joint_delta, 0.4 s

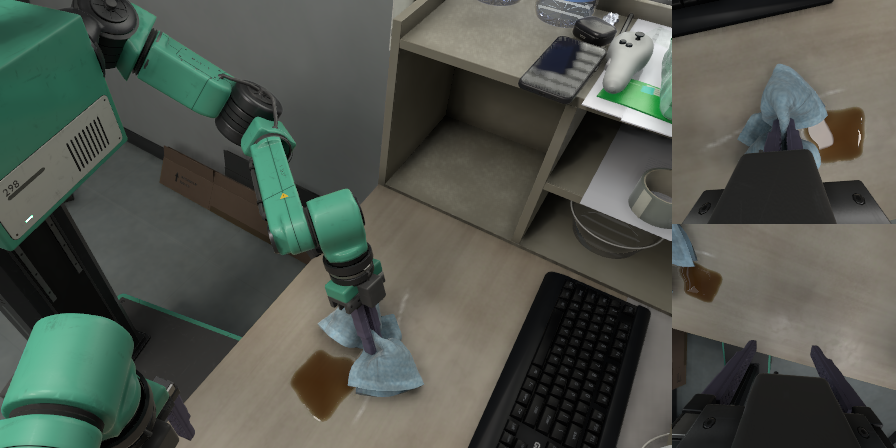R joints 88 65 -77 88 -91 101 -157, 448 -277 183, 0 0 -100, 0 -100 0, 80. L joints 53 18 -64 82 43 -75 35, 583 24 28, 34 -18 -92, -35 -94 6, 7. Torso joints 683. Camera 669 -357 739, -24 62 -75, 93 37 0

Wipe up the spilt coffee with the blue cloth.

R500499500499500500499500 L499500500499500502499499
